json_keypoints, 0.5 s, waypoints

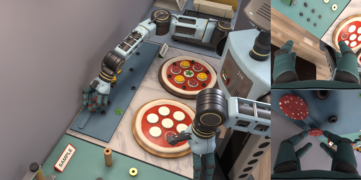R 684 -107 53, 55 33 -77, -51 86 0, 36, tips 19 -26 131, 19 26 131, -19 19 129, -19 -19 130. L 417 317 266, 0 0 -100, 0 -100 0, 112, tips 19 66 131, 19 -66 131, -19 -66 131, -19 66 131. Base. Camera 676 659 964, -16 -66 -73, -98 22 2
{"right": {"points": [617.8, -147.0, 145.5, 698.1, -131.4, 53.3, 669.4, -83.3, 53.5], "thumb": [18.7, -26.3, 130.5], "index": [18.6, 25.8, 130.8], "middle": [-18.6, 18.8, 129.3], "ring": [-18.6, -18.6, 129.5]}, "left": {"points": [417.4, 317.6, 386.5, 417.1, 251.6, 266.5, 417.1, 383.3, 266.4], "thumb": [18.6, 66.1, 131.0], "index": [18.6, -66.1, 131.0], "middle": [-18.6, -66.1, 131.0], "ring": [-18.6, 66.1, 131.0]}, "base": [0.0, 0.0, 0.000]}

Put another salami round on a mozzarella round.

{"right": {"points": [617.6, -146.8, 155.9, 693.7, -124.3, 63.7, 673.3, -90.2, 63.8], "thumb": [18.7, -22.5, 129.9], "index": [18.6, 19.7, 129.7], "middle": [-18.6, 18.0, 129.1], "ring": [-18.6, -18.1, 128.9]}, "left": {"points": [417.3, 317.6, 386.3, 417.1, 251.6, 266.4, 417.1, 383.3, 266.3]}}
